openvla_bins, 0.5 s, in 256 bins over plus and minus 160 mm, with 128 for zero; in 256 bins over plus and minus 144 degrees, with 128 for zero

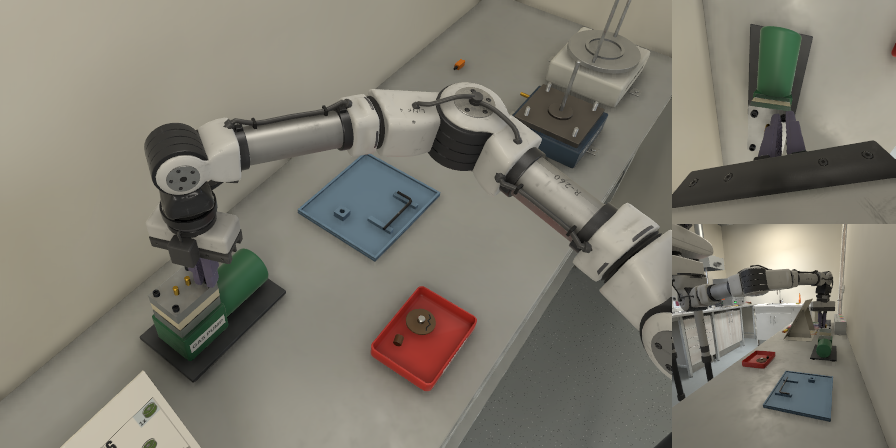R -184 73 888, -1 66 75, 96 21 -17, 8. Base. Camera 866, 3 -66 -75

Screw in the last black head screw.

128 127 127 128 147 150 1 128 128 128
